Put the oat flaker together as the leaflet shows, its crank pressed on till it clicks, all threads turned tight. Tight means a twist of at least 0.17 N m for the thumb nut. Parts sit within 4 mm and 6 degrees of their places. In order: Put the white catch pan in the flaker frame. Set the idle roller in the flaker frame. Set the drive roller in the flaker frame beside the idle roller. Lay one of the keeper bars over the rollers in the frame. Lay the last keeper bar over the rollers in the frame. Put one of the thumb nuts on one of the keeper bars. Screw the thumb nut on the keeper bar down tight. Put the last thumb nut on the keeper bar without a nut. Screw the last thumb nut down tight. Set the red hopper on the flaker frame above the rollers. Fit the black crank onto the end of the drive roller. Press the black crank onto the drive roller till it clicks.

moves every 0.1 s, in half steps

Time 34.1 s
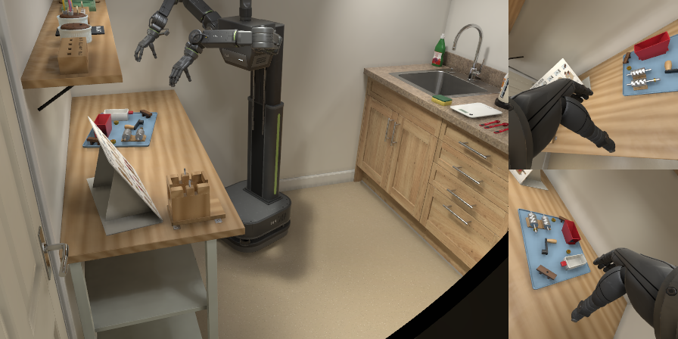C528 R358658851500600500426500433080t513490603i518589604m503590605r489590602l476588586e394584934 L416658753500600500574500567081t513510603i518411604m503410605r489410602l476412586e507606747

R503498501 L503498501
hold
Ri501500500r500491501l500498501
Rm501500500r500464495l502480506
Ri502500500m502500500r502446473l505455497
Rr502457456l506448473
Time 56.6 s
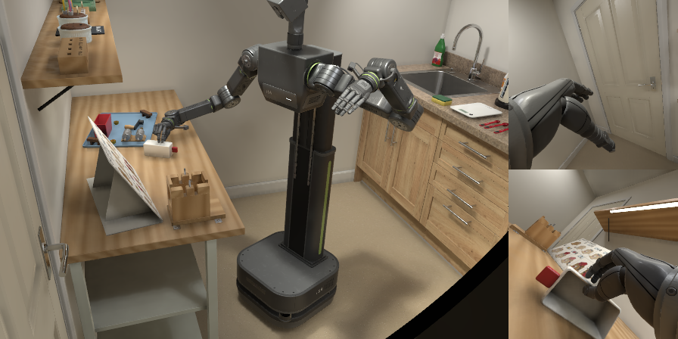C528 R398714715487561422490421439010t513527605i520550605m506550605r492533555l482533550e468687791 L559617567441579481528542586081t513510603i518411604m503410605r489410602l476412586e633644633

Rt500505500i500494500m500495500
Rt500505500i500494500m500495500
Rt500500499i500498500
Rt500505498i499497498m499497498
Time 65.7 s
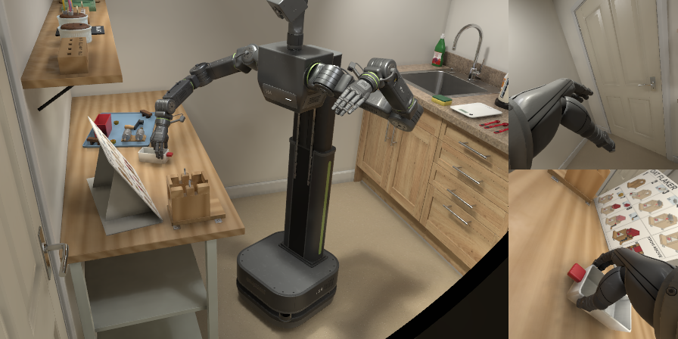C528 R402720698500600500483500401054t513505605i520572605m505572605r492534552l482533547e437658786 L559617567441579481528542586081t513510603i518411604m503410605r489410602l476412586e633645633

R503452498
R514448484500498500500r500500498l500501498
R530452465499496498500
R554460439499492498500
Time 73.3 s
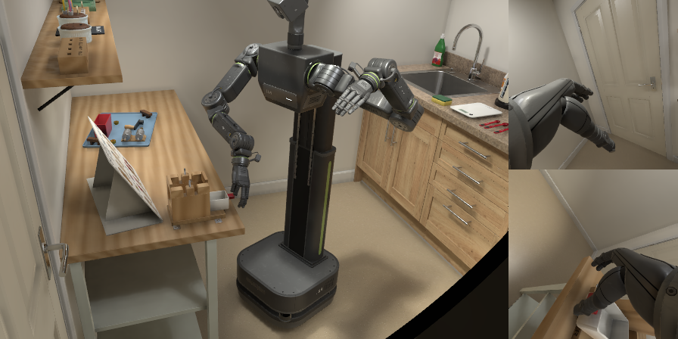C528 R487717604472596491531500405073t513496604i520582605m506582605r492534555l482533550e461664696 L560617567441579481528542586081t513510603i518411604m503410605r489410602l476412586e633644633

R475498464494500520500
R449498470496500512500
R436498476497500507500
R431498479
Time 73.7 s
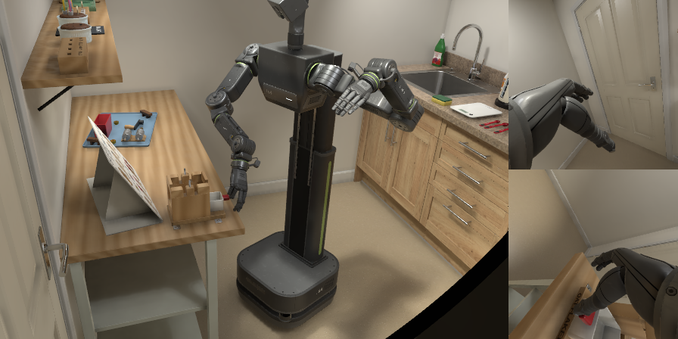C528 R482717597461591488530500405073t513496604i520582605m506582605r492534555l482533550e464662693 L560618567441579481528542586081t513510603i518411604m503410605r489410602l476412586e633644633

R437498482498500504500
R449498487
R461498491
R470498493
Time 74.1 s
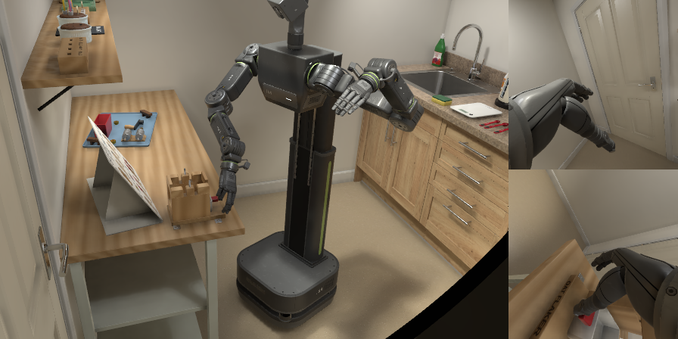C528 R473717594460591487530500405073t513496604i520582605m506582605r492534555l482533550e464660692 L560618567441579481528542586081t513510603i518411604m503410605r489410602l476412586e633644633

R479498496
hold
hold
hold
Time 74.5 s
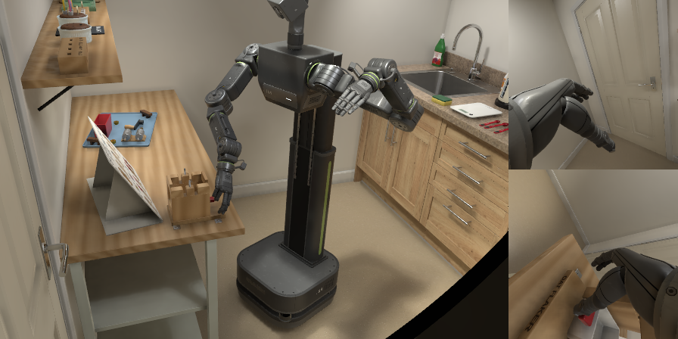C528 R471717593460591487530500405073t513496604i520582605m506582605r492534555l482533550e464660692 L560618567441579481528542586081t513510603i518411604m503410605r489410602l476412586e633644633

hold
R511492507
R520486513
R525478534501502497500
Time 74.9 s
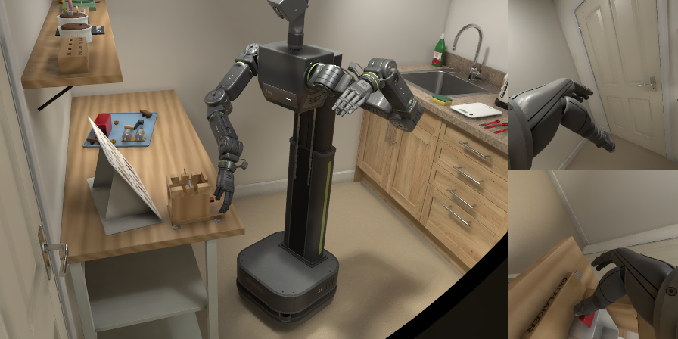C528 R472716594460591487530500405073t513496604i520582605m506582605r492534555l482533550e463660692 L560618567441579481528542586081t513510603i518411604m503410605r489410602l476412586e633644633

R520472558501506494500t500503500i500497500m500497500
R501468593502512492500t500508500i500491500m500492500e422504560
R481464622503516489500t500512500i500488500m500488500
R458464641504522488500t500503500i500498500m500499500
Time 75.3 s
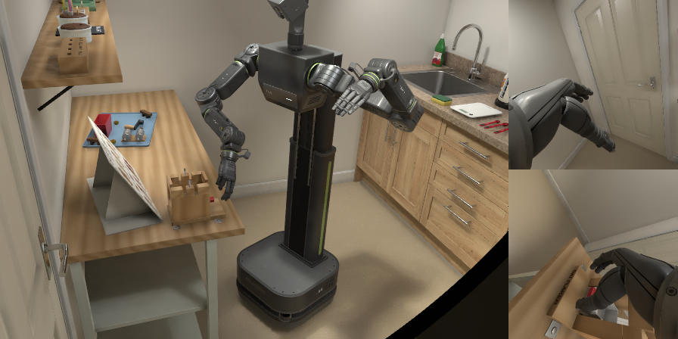C528 R473711608463592490525499403055t513505605i520573605m506573605r492534555l482533550e453661701 L560618567441579481528542586081t513510603i518411604m503410605r489410602l476412586e633644633

R444464650505524485500t500513499i500494500m500494499r499500499l501500499
R431466648505528485500t500503500i500497500m500496500r499500501l501500500
R423470646505530485500t500507500i500495500m500495500r499500500e421494624
R413472641506532487500t501518497i499489499m500489498r500501498l500500499e429486626
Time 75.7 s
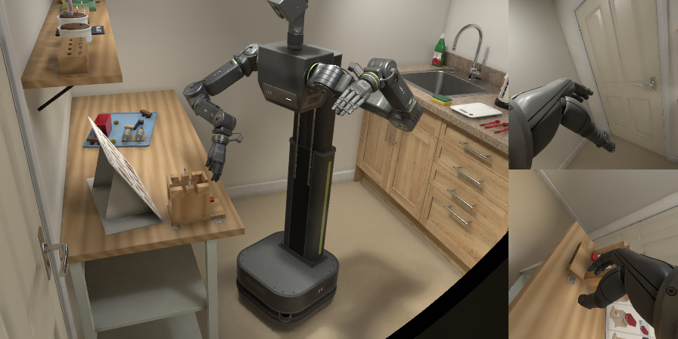C528 R462706631470595496510499400045t513512605i520569605m506569605r491534555l482533550e439662720 L560618567441579481528542586081t513510603i518411604m503410605r489410602l476412586e633644633

R406474638504532488500t500498500i500499500m500499500r500500501l500500501e439480629
R400474632504534488500i500503500m500502500r500500501e450478632
R397478630503536486500e460474633
R390480627503538489500e469468632
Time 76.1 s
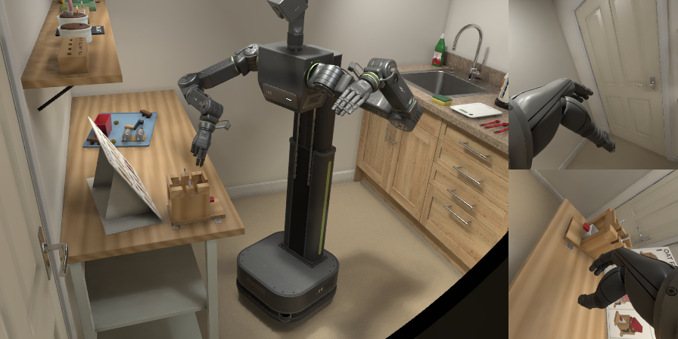C528 R447702651476597502492500400047t513510605i520569605m506569605r491534556l482533550e430659741 L560617567441579481528542586081t513510603i518411604m503410605r489410602l476412586e633645633

R386482624503538489500
R381484620503540489500
R379486617503540489500
R377488613501542490500
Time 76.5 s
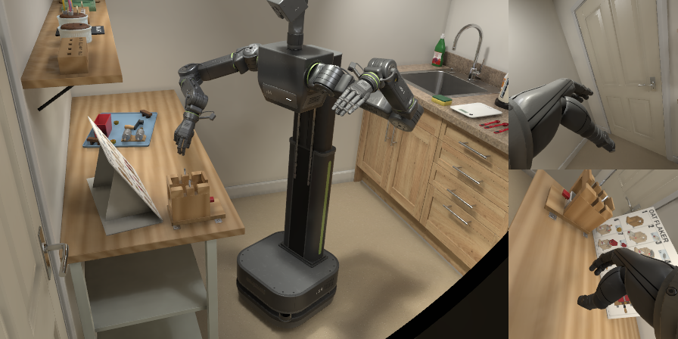C528 R429700670483598507471502404048t513509604i520570605m506569605r491534556l482533550e427653761 L560618567441579481528542586081t513510603i518411604m503410605r489410602l476412586e633645633

R373488611502542492500
R372492609502544492500
R371494608502546492500
R370496606500546493500e513462567
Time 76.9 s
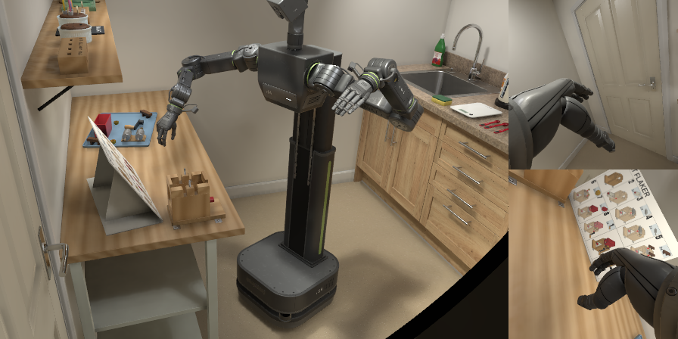C528 R409699687491599511449505414048t513509604i520570605m506569605r491534556l482533550e429647776 L560617567441579481528542586081t513510603i518411604m503410605r489410602l476412586e633645633

R370500606500546493500
R372502605500548493500
R372506605500548493500
R373510607500550493500
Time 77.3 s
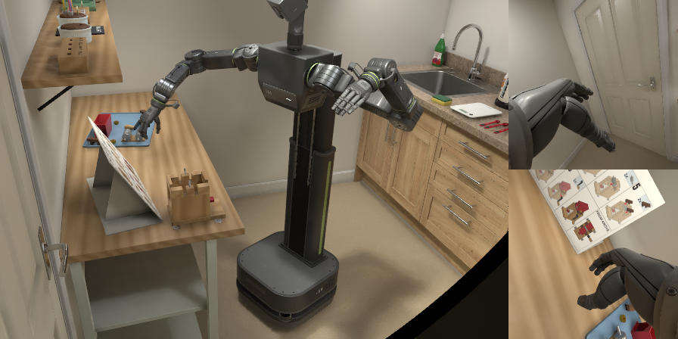C528 R388700704499599513429508430048t513509604i520570605m506569605r491534556l482533550e431643784 L560617567441579481528542586081t513510603i518411604m503410605r489410602l476412586e633645633

R374514608499550494500
R379518612498552492500
R381520616498552492500
R388526619498552492500
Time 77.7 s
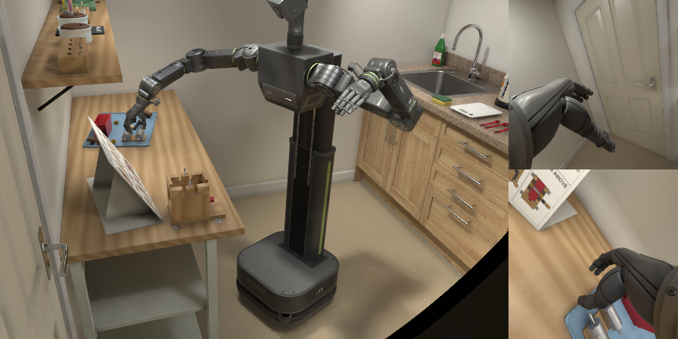C528 R369702721507599510413511453048t513509604i520570605m506569605r491534556l482533550e432642787 L559617567441579481528542586081t513510603i518411604m503410605r489410602l476412586e633645633

R392530623498552492500
R403536628498552492500e496508486
R414540628496550490500e496508482
R432540619496542493500
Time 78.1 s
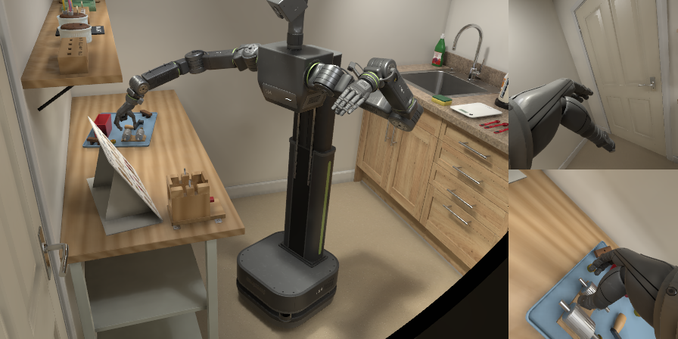C528 R354708741515599505404516478048t513509604i520570605m506569605r491534556l482533550e431643785 L559617567441579481528542586081t513510603i518411604m503410605r489410602l476412586e633645633

R450536601494534494500
R470532573498524497500
R485526544499514498500
R496516521
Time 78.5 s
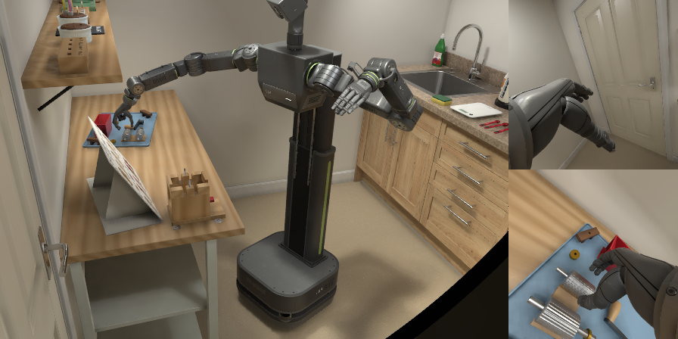C528 R349713752518598501402518491048t513509604i520570605m506569605r491534556l482533550e431645783 L559617567441579480528542586081t513510603i518411604m503410605r489410602l476412586e633645633

hold
R502502503
hold
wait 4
R503500498
